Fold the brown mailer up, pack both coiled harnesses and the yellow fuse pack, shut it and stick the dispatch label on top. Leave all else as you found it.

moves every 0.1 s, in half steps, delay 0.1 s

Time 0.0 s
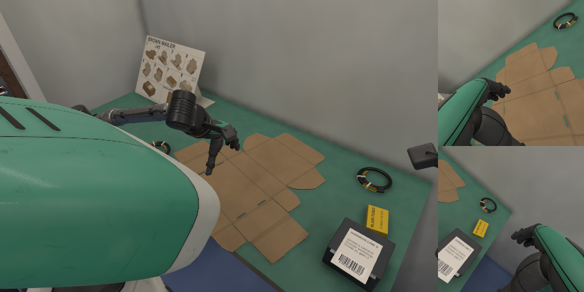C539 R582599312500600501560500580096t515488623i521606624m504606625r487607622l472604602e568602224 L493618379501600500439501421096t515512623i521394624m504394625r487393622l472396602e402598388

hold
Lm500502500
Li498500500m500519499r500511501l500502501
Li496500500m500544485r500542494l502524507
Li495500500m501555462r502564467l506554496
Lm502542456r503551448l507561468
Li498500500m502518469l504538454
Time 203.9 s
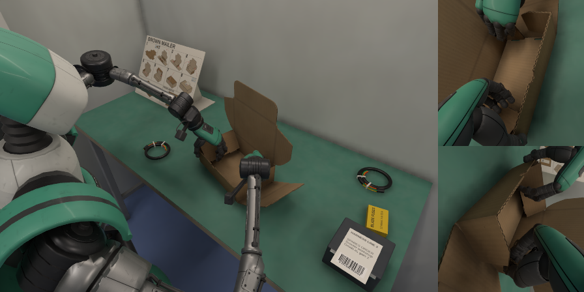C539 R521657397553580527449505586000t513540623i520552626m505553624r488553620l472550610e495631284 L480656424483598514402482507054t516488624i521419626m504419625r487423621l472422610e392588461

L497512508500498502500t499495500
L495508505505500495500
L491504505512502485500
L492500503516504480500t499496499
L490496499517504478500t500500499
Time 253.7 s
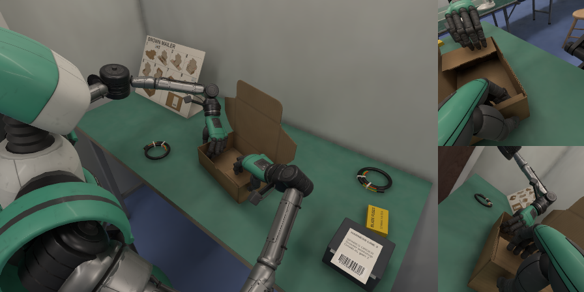C539 R507650389477591535450458576047t515516624i521578625m504578625r487578622l472580610e492637286 L477661433465592483448497586004t516459623i522441624m505440624r488441621l473441609e404599457

R497504508480498486500
R499506506479500487500i500498500m500500501r500497500l500499500
R500508504479500487500i500492500r500491500l500493500
R500510502480500486500i500489500m500501500r500488500l500490500
R500512498478500485500i500489500r500488500l500490500
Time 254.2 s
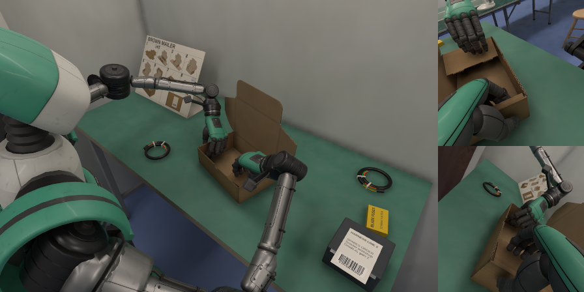C539 R507652390486597521446475580046t515516624i521577625m504577625r487576622l472579610e496633291 L477661433465592483448497586004t516459623i522441624m505440624r488441621l473441609e404598457

R502514498478500485500t500508499i499499499m500497499r500501500l501499500
R502516496480500486500
R503516494481500488500t500509499i500501499m500496500r500502500l500501500
R503518494487500492500t500504500i500498500m500497500r500497499
R505518495t500504499r500498500l500498500
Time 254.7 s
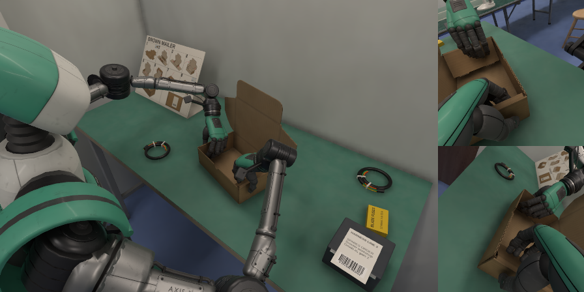C539 R508656389500600500444500583034t515523624i521571624m504574625r487570622l473572610e498630295 L477661433465592483448497586004t516459623i522441624m505440624r488441621l473441609e404598457

R505520493t500503500i500497501m500498500l500498500
R505518491500500502500t500503500i500497500m500498500l500497500
R507514493495498511500t500502500m500498500r500499500
R509508495489494523500t500503500i500496500m500497500l500497500
R508504499485494526500t500503500i500496500m500497500
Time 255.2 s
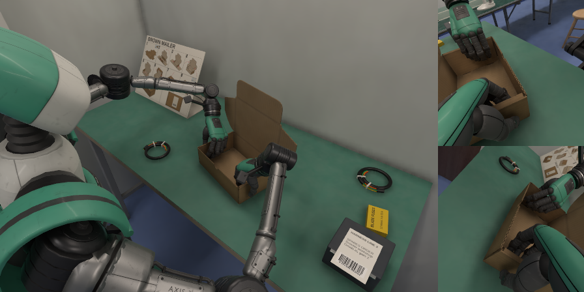C539 R509660387498600496443502582027t515528623i521569625m504571625r487568622l472568610e498631295 L477661433465592483448497586004t516459623i522440624m505440624r488441621l473441609e404599457

R506502501488496517500t500504499i500494499m500497500r500498499
R502502498t500505499i500493499m500496500l500498499
Rt501506498i500492498m500496499l500498499
R500500498500500500500t501506498i500492498m500496499 L500498498
R500500500t501507498i499491498m500495499l500499500 L500500500
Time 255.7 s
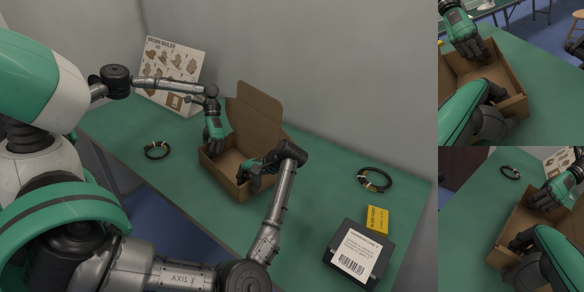C539 R510660387486598489440500580021t515532623i521568625m504568625r487568621l472565609e499630301 L478661433465592483448497586004t516459623i522440625m505440624r488441621l473441609e404598457

Rt501508498
Rt501509498i499491498
Rt501511497i500490498m500496499l500499500
Rt501513496m500495498 Lt501475488i498518492l500501500
R502500498495500507500t501514496i500489497m500494499l500499500
R504502498488500517500t501515495i500488496r501499500
R506504499484500520500t501516495i499487496m501493498r501498500
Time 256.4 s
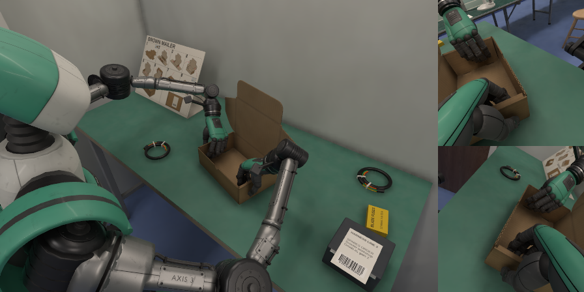C539 R510660387485598489440500580019t515533623i521566626m504567625r487567621l472563609e499629302 L478661433465592483448497586004t516459623i522440624m505440624r488441621l473441609e404599457

R506506499484500520500t501517494
R506506499488500515500
R504504496t501519493i500486496m500493498
hold
Rt501521492i500486496m500492498l500498500
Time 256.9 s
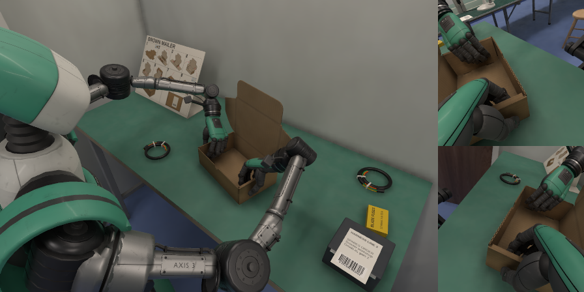C539 R510660387471593478440499580018t516533623i521565625m504567625r488567621l473564609e499628310 L478661433465592483449497586004t516459623i522440624m505440624r488441621l473441609e404599457

Rt501522491i499485495r500497499
Rt502523491
Rt502524490i499484495
hold
Rt502527488i499482494m500490497
hold
R503504494500500502500t502529487i499481493m500489497
R503504494505502505500
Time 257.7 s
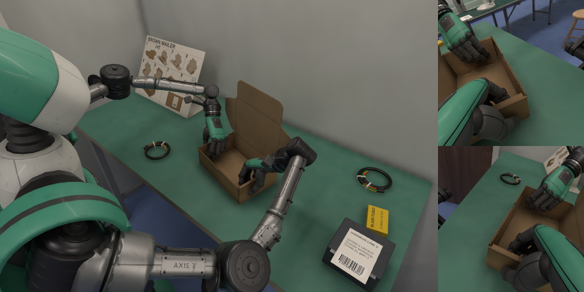C539 R510660387471593479439499580017t516533623i520565625m504567625r488567621l472564609e499628310 L478661433465592483449497586004t516459623i522440624m505440624r488441621l473441609e404599457

R505504493509502505500
R505504493511502505500
R503502492513502508500
R501502494513502508500t502525488i500480493r500497500l500497500
R500500496511500505500t502525489i500479493m501490497
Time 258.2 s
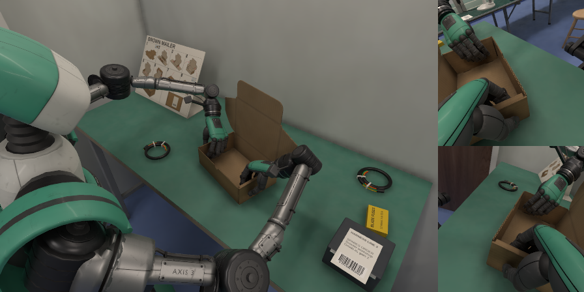C539 R510660386466593487440489579011t516538622i520564625m503564625r488565620l472563609e498630307 L478661433465592483449497586004t516459623i521440624m505440624r488441621l473441609e404599457

R500500498508500503500t502523489m501490497l500497499
Rt502521490i500483494r500498500l500498500
Rt502522490i500481493m500493498r500498500
hold
Rt502523489i500480492m500492497r500498500l500498500
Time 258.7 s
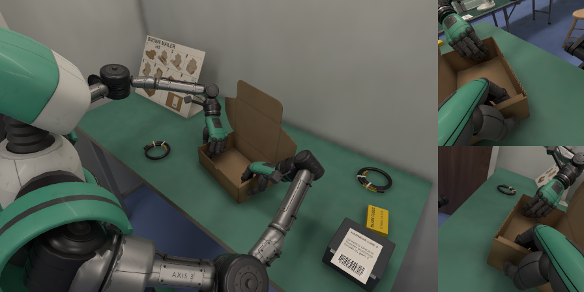C539 R511660386463593493441483579003t515541621i520560625m504559625r488562621l472559609e498631305 L478661433465592483448496586004t516459623i521441624m505440624r488441621l473441609e404599457

hold
hold
Ri497481492r500498500l501498500
hold
R498498500
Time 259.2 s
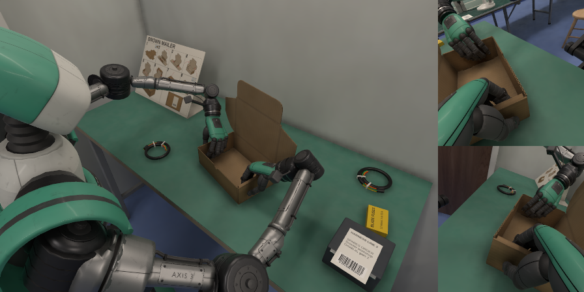C539 R511660386463593493441483579003t517541622i523560625m504559625r488560621l472558609e498631305 L478661433465592483448497586004t516459623i521441624m505440624r488441621l473441609e404599457

Rm501492496r500498499
hold
R498500500
hold
R498500502498500502500
R500500502490500503500
R500502504477500503500
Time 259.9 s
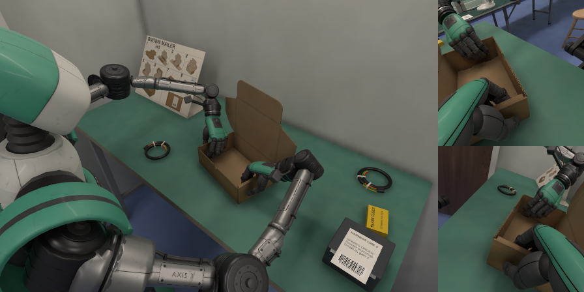C539 R510660386463593492441483579003t516541622i520559625m504559624r488558620l472557609e498631306 L478661433465592483449496586004t516459623i521441624m505440624r488441621l473441609e404599457

R499506506470500502500
R501508506468500502500
R501510506467500504500 Lr500506497l500499500
R502516504469500506500t501525488m500493497r500499500l499498499
R502520502475500511500
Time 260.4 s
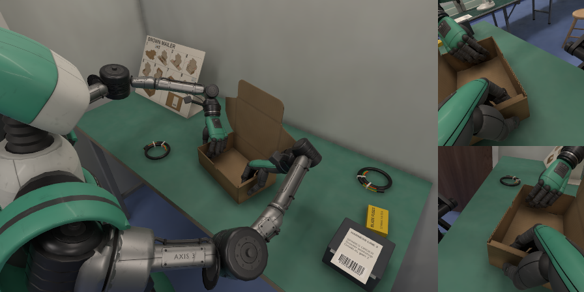C539 R510660387460587470440501580003t516540622i520558625m504558624r488559620l473557609e499626316 L477661433465592483449496586004t516459623i521441624m505441624r488441621l473441609e404599457

R502524500482502512500
R502526498489502509500t504527486r500498500l500499500
R502526498491502507500
hold
hold
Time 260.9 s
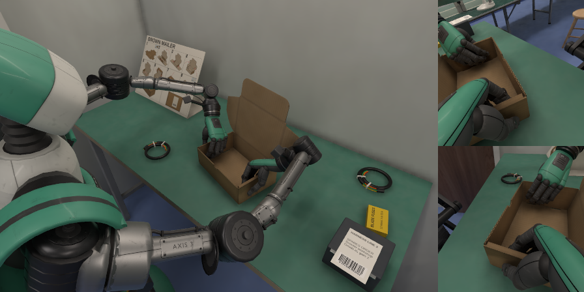C539 R510661387458582461439506579004t516539623i520557625m504558623r488558621l473557609e498623323 L477660433465592483448496586004t515459623i521441624m505441624r487442621l473440609e404599457

hold
R502528496
R502530496
R500530498
R500530498
hold
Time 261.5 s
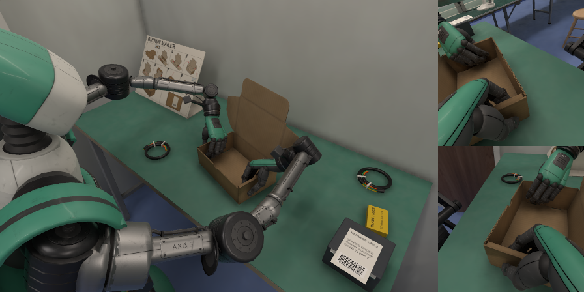C539 R510661387458582462439506579004t517539622i520557625m504558623r488558621l473557609e498623323 L477660433465592483448497586004t515459623i521441624m505441624r487442621l473440609e404599457

R500528498491504507500
R500522496500502500500
R499514494509502489500
R497504494516500482500
R495498493518500480500r500497499l500498500e505512444
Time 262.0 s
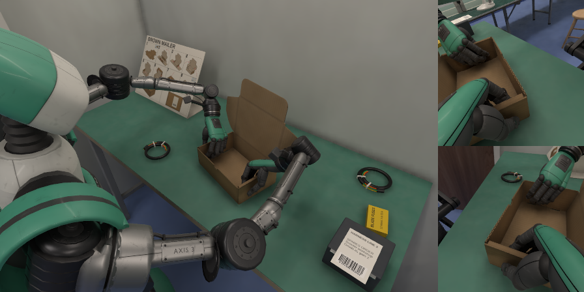C539 R510661387462586466440505579004t518539622i520557625m504558623r488558621l473557609e499625318 L477661433465592483449497586004t515459623i521441624m505441624r487442621l473440609e404599457

R496498496512500487500
hold
hold
hold
Lt501487495i499509497m500503499r501503499l500501500
Lt501500500i500501500m500501500r500501500l501500500
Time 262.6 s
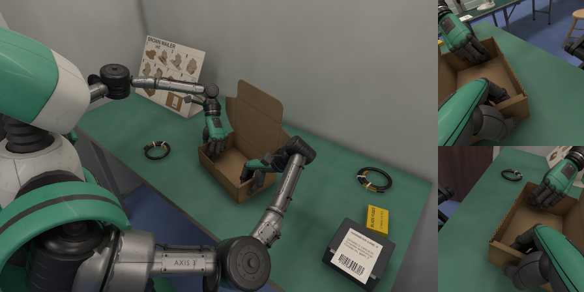C539 R510661387471592473440504580004t517539622i520558625m504558624r487558621l472556610e499626311 L478661433465592483449497586004t515459623i521441624m505441624r487442621l473440609e404598457

L502500500497500506500t500501500i500499500m500499500r500499500l500499500
L506502501494500517500l500498500
L510506501491500525500
L510510499491500525500
L508512499491500523500
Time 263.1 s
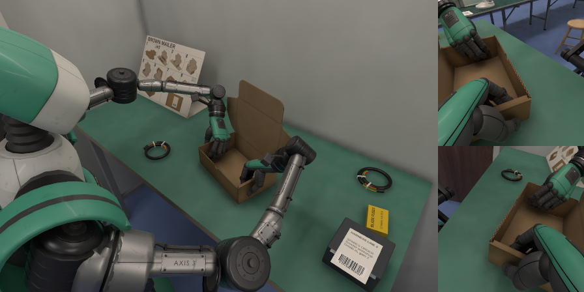C539 R510661386471592473440504580004t517539622i520558625m504558624r487558621l472556610e499626311 L479661433454586478449495586009t515463624i521439624m505439624r487440621l473439609e410601453

L502520500491500521500t501496499i500501500
Rt504526487m501492497l501500500 L498524502492498517500t501494498i500502500m500501500
Lt501492498i500503500m500502500
Lt501491497m500503500
R504502502500500500500 L496524502t501490497
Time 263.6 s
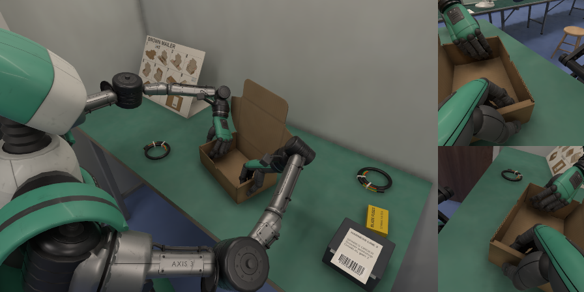C539 R510660386471592474440504580004t517539622i520558625m504558624r487557621l473556609e499626311 L480660433450583476449494586010t515466625i521442624m505440624r487440621l473439609e417603448

Lt501489497
Lt501488496i500502499
Lt501485495i499504499r500504501l499504500
Lt503474489i499510496m500504498
Lt504464483i499515494m500507497r501503499
Lt504465483r501506498
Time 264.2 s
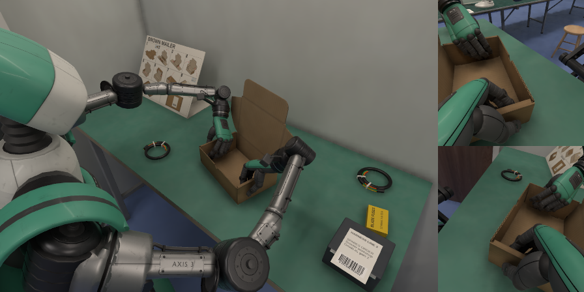C539 R510660386471592474440504580004t517539622i520558625m504558624r487557621l473556609e499627311 L480660433450584477450494586008t515465624i521443624m505442624r487441622l473442609e416603448

L496524502l500502500
L496526500r500503499
L496528500490496517500r500503499
hold
Rm500492496l499500499 Ll499500500
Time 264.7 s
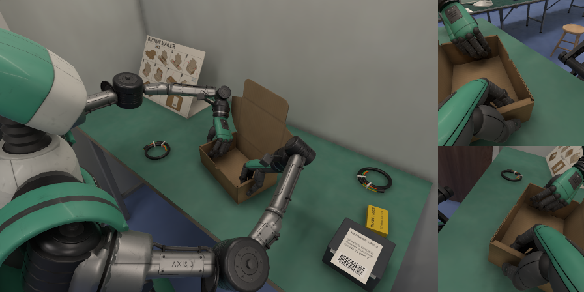C539 R510660386471592474440504580004t517539622i520558625m504558624r487557621l473556609e499627311 L480661433450584478451493587004t516463624i522445624m505444623r488444621l474444609e417603448

hold
hold
hold
hold
L496528500t502472487i499509496m500503499
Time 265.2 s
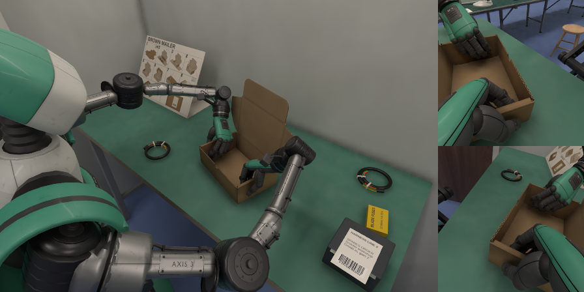C539 R510660386471592474440504580004t517539622i520558625m504558624r487557621l472556609e499627311 L480661433450584478451493587004t516463624i522445624m505444623r488444621l473443609e417603448

L496530500t501480492i499506497m500501499r500502499
Lt500493498i500502499m500501500r500501500
Lt500501500i500499500m500499500r500499500l500499500
L494530499r500498500l500498500
Lt500500499i500498500m500497500r500497500l500497500
Lt500499499m500499500
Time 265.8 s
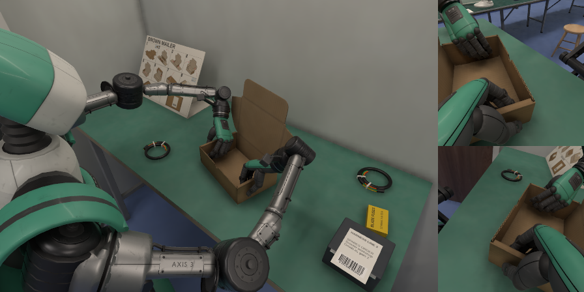C539 R510660386471592474440504580004t517539622i520558625m504558624r487557621l472556609e499627311 L480661433451584478450494586009t517468625i521444624m505443623r488443621l474442609e417603448

Rt505526487m501491495r500499500 Lt498498500i500498502m499499502r500502501l498503500
R504504500 Lt498499500i500499502m499501502r500504500l498505500
Li499501501m500502501r500505500
Li500505500m500505500r500505500l499504500
Li500505500m500505500r500504500
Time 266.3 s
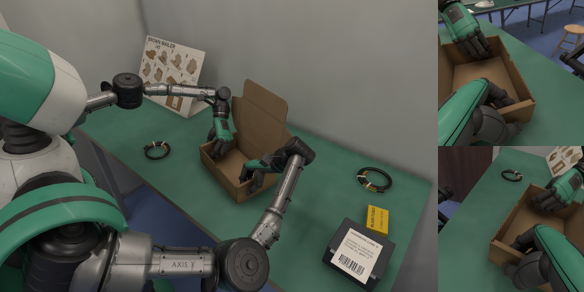C539 R510660386471592474440503580004t517539622i520558625m504558624r487558621l472556609e499627311 L480661433451584477450494586011t515469625i521443625m504443625r488446622l473445609e417603448

Li500505500m500505500r500501500
Lt500495499i500501500m500499500r500501499l499502500
Lt500490498i499502499m500500499r500502499
Lt501485496i499504497m500501498
Lt501484495i499505497m500503498
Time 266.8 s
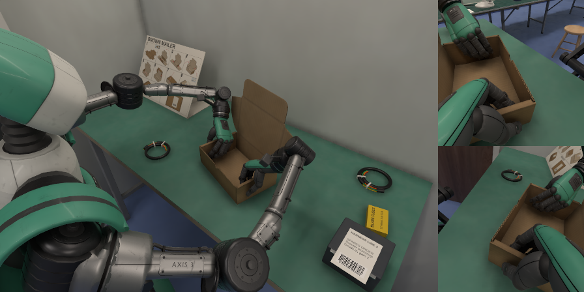C539 R509660386471592474440503580004t517540622i520558625m504558624r487558621l472556609e499627311 L480661433451584477450494586007t515468625i521447625m504446625r487447622l473448610e417603448

Lm500502499
hold
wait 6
L490518501497498506500
L488508501503498492500
L488498501504498482500e451480537
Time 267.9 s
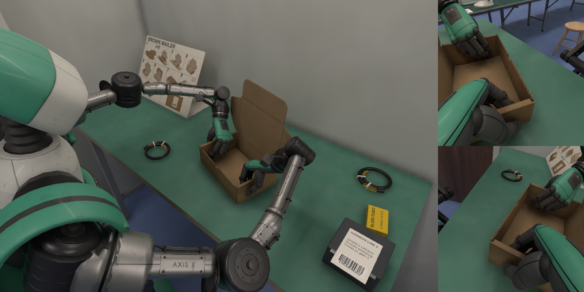C539 R510661386471592474440503580004t518540622i520558625m504558624r487558621l472556608e499627311 L480661433454586479450494586005t516466624i520447624m504446625r487446622l472447610e415603450

L488490499507500477500t501487496i500506498r501503499l501502499
L490490497506500485500m501504498r501504498
Rt504526488m500490495r501498499
hold
hold
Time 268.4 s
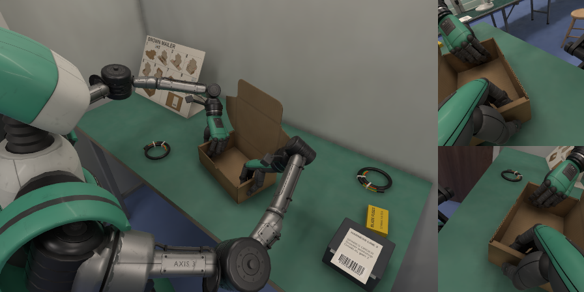C539 R510660386471592474440503580004t517539622i520558625m504558624r487558621l472556609e499627311 L479660433465592483450496586005t516465624i521446625m504445625r487446622l472448609e406598456

Rt502514495i500491497m501495498r500499500 Lt500494498i500504499m500502499r500502499l500501500
Rt500500499i500499500m501500500r499500500 Lt500499500i500499500m499500500r500500501l500501500
Rt500499500i500501500m500501500r500501500l500501500 Lt500501500m500499500r500499500l500499500
Rt500499500i500501500m500501500r500502500l500502500 Lt500502500i500498500m500498500r500498500l500498500
Rt500498500i500502500m500502500r500503500l500503500 Lt500502500i500498500m501498500r500497500l500498500
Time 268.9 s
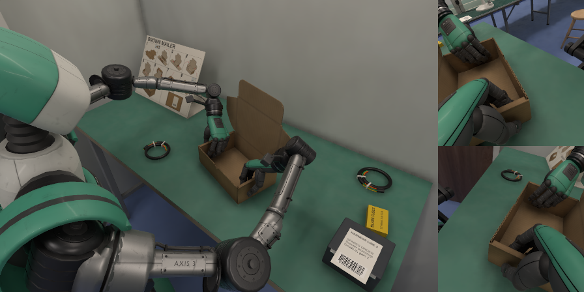C539 R510661386471592474440504580007t517537623i520560625m504560625r487559621l472557609e499627311 L479660433465592483450497586008t516467624i521444625m504444625r487445623l472447610e406599456

Rt500498500i500502500m500503500r500503500l500503500 Lt500503500i500497500m500497500r500497499l500498500
Rt499491501i500508500m500508500r500508500l499511500 Lt500508500i500490500m500490500r501493499l500491500
Rt499490501i500509499m500508500l500509501 L500500500t500507500i500490500m500490500r500488499l500488500
Rt499492501i501507500m500505501r500506500l500509500 Lt499504500m500492500r500491500l500491500
Rt499495501i501501500l501504500 Lr500494500l500491499
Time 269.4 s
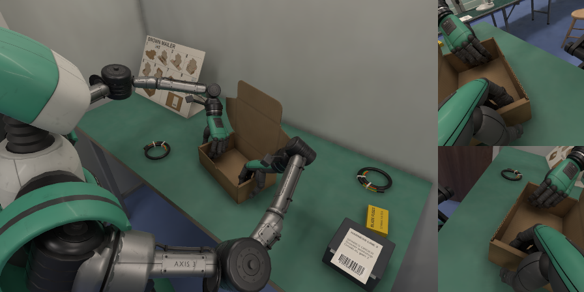C539 R510661386471592474440504580025t516529624i520569625m504568625r487567621l472568609e499627311 L479660433465592483449496586026t516474624i521434625m504434625r487435622l472436610e406598456

hold
hold
R498488500504504498500t500494500i500505500m500505500r500506500l500506500 L500490500500498496500t500504500i500496500m500496500r500495500l500494500
R496470500509508493500t500492500i500508500m500508500r500508500l500508500 L498470500503494488500t500508500i500492500m500492500r500492500l500492500
R494454497512512487500l500507500 L496454500506492483500
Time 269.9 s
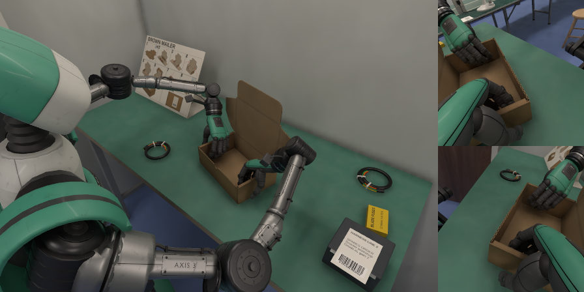C539 R510659386472593476442503581033t515523624i521571625m504571626r487572621l473573609e499627310 L479659433467593483449497586031t515476624i521430625m504430625r488429622l472427609e405598457

R491450495514514486500 L494450499508492481500
R493450495514516484500 L494450501508490481500e452468518
R495450491512518481500 L492448501510484481500
R493450489510520481500 L488450501512480481500
R491452487510520481500 L486452500514480482500
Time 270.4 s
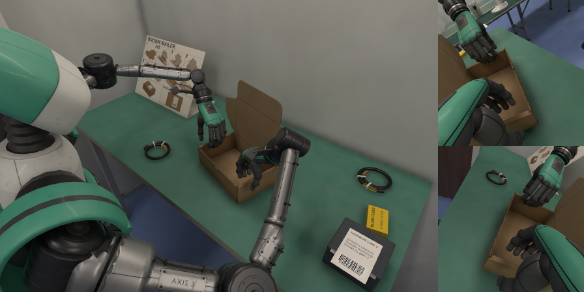C539 R509646385484598491454501589044t515518624i521576625m504576626r487577621l473578609e500626298 L478646433485598489439500579043t515482624i521424625m504424625r488423622l472422609e392591462

R491454487511520479500 L484454500516480484500
R493454487511522479500 L484454500516478484500
R493464489506516485500 L488464499512484487500
R497482494503508492500 L494482499505492493500
R500496500
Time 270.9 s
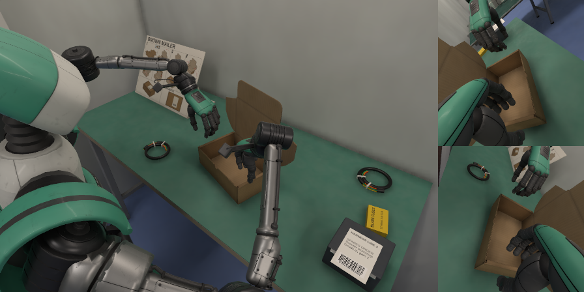C539 R508635382500600500470500595044t515518624i521576625m504577626r487577621l473578609e500624288 L475635434500600500427500568043t515482624i521424625m504424625r488423622l472422609e377585464

hold
hold
hold
hold
L500498498
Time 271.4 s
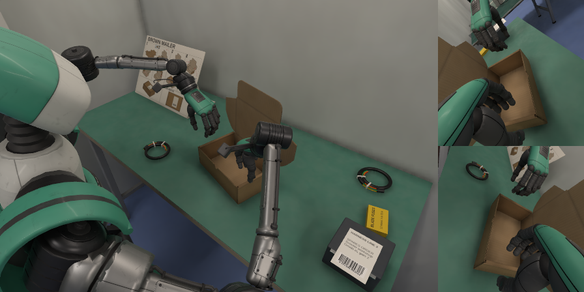C539 R508635383500600500471500596044t515518624i521576625m504577626r487577621l473578609e500623287 L475635434500600500426500568043t515482624i521424625m504424625r488423622l472422609e376585464

hold
hold
L498500500
hold
R500498496 L494500501500502500500t500502500i500498500m500498500r500498500l500498500
R511496475504510500500 L463506510500512500500t500503500i500497500m500497500r500497500l500497500e468502502
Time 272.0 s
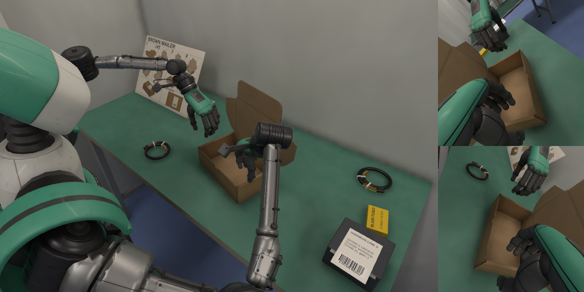C539 R508635383500600500470500596044t515518624i521576625m504577626r487577621l473578609e500623287 L475635434500600500426500568043t515482624i521424625m504424625r488423622l472422609e376585464

R520494454508518501500 L427512522500522500500t500503500i500497500l500497500
R523492442510522499500e481486421 L408512525498528500500
R523492442508522499500e477480421 L406514525498528500500
R525494443508524501500 L408514527500528502500
R527492443510524501500 L408514527500530502500
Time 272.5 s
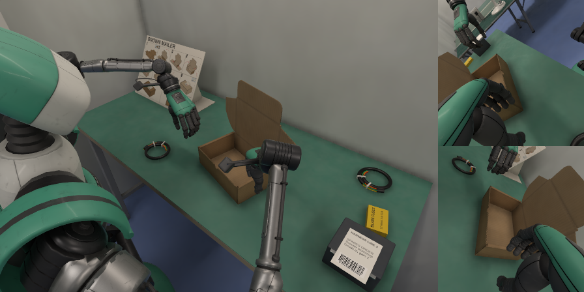C539 R514634371501600507487493599044t515518624i521576625m504577626r487577621l473578609e497621272 L455638439501600500442501581049t515485624i521421625m504421625r488421622l472418609e362588464

R525494443510522501500 L406516525500530502500
R525494443510522501500 L406514525500528502500
R525494443508522501500 L406514527500528502500
R525492445508522501500 L414514526500528502500
R514494465 L446508516500518502500
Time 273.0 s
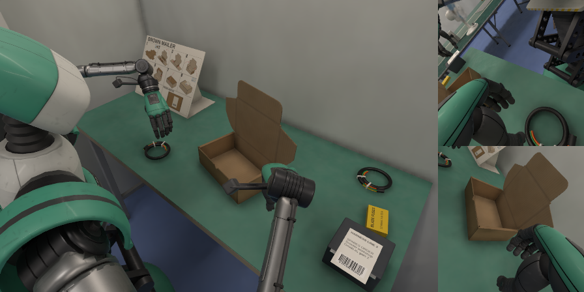C539 R521632356502599516508484598044t515518624i521576625m504577626r487577621l473578609e487610252 L431642446501600500465500594050t515485624i521421625m504421625r488421622l472418609e345593460

R505498489502504500500 L479502506
hold
hold
L500500500
hold
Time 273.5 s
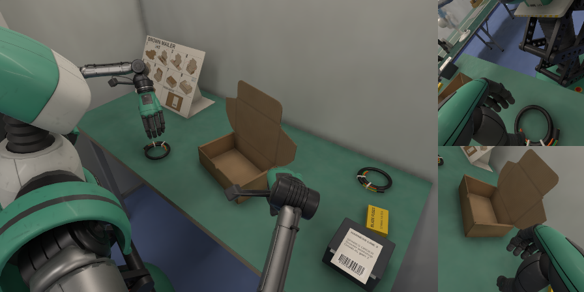C539 R522632353502598517512482598044t515517624i521576625m504577626r487577621l473578609e483601247 L427643448500600500470500595050t515485624i521421625m504421625r488421622l472418609e341594459

L503516488
L512544469
L517566456
L520570454
L514564465
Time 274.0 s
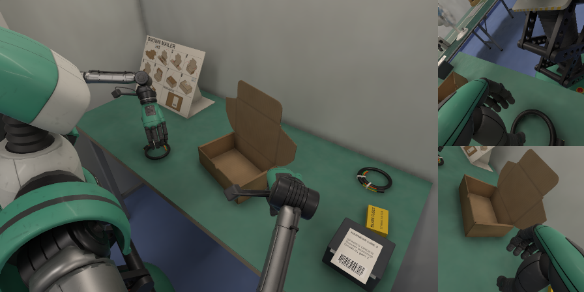C539 R522632353502598517512483598044t515517624i521576625m504577626r487577621l473578609e483601247 L429653441499600500470500595050t515485624i521421625m504421625r488421622l472418609e343595460

L506554481
L501544492
L500540498e508502503
L500530500e506498503
hold
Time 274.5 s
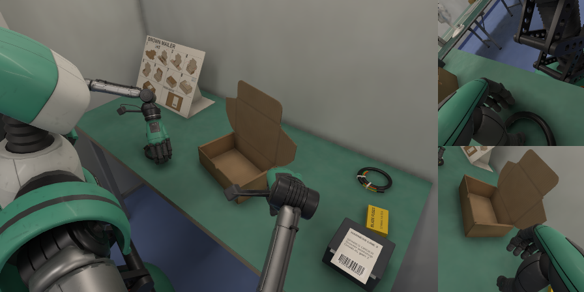C539 R522632353502598517512483598044t515517624i521576625m504577626r487577621l473578609e483601247 L431665437499600500470500595050t515485624i521421625m504421625r488421622l472418609e347597461

Lt500496500i500503500m499502500r500503500l500504500
Lt500494500i500505500m500504500r500505500l500506500
Lr500505500l500506500
Lm500504500r500505500l500506500
Li500505500m500504500r500505500l500506500
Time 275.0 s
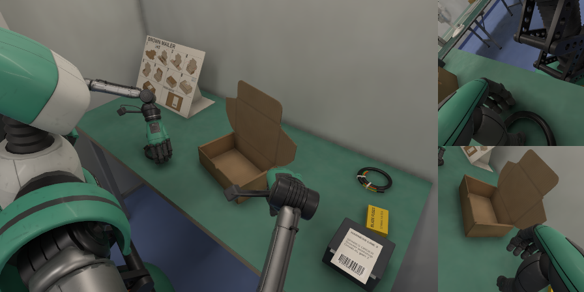C539 R522632353502598517512482598044t515517624i521576625m504577626r487577621l473578609e483601247 L431666437500600500470500595047t515485624i521423625m504425625r488425622l472424609e347596461

Lm500504500r500505500l500506500
Lt500494500i500505500m500504500r500505500l500505500
Li500505500m500504500r500505500l500505500
Lt500494500i500505500m500504501r500505500l500505500
Lt500493500i500506500m500504501r500505500l500505500
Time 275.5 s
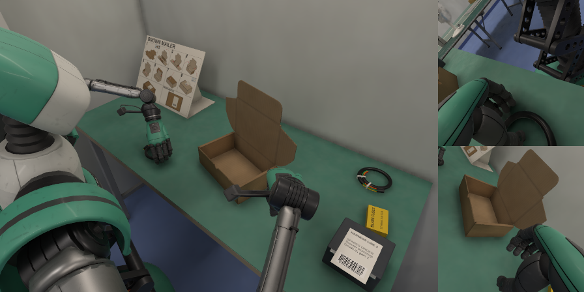C539 R522632353502598517512482598044t515517624i521576625m504577626r487577621l473578609e483601247 L431666437500600500470500595040t515483625i521425626m504431625r488433622l472433609e347596461

Lm500505500r500505500l500505500
Lt500492500i500506500m500506500r500505500l500505500
Lt500492500i500506500m500506500r500505500l500505500
Lt500491500i500507500m500505500r500505500l500505500
Lt500491499i500508499m500506499r500505500l500505500
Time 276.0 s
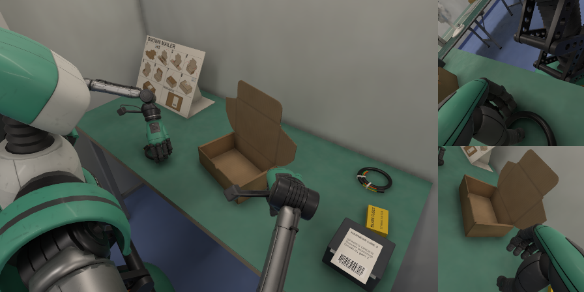C539 R522632353502598517512482598044t515517624i521576625m504577626r487577621l473578609e483601247 L431666437500600500470500595029t515479625i521431626m504439626r488441622l472441609e347596461

Lt500490499i500507500m500506500r500505500l500505500
Lt500489499i500506500m500505500r500505500l500504500
L498510498i500506500m500505500r500504500
Lt500491499i500507499m500505499
Lt500492499i500507499
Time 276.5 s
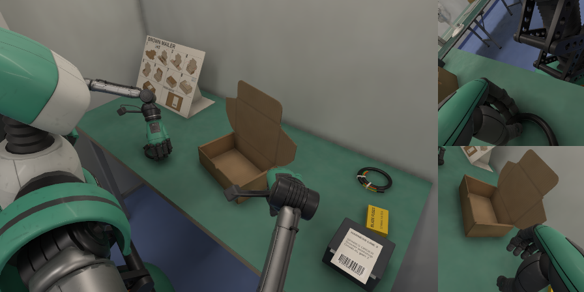C539 R522632353502598517512482598044t515517624i521576625m504577626r487577621l473578609e483601247 L431666437500600501470499595012t515471625i521440626m504447626r488448622l472447609e347596461

Lt500496500i500506500m499500500
Lt500497499i500504500
Lt500491498i499502499m500502499r500503500l500503500
Lt501480493i499507496m501506497
Lt503470488i499511494m501508496
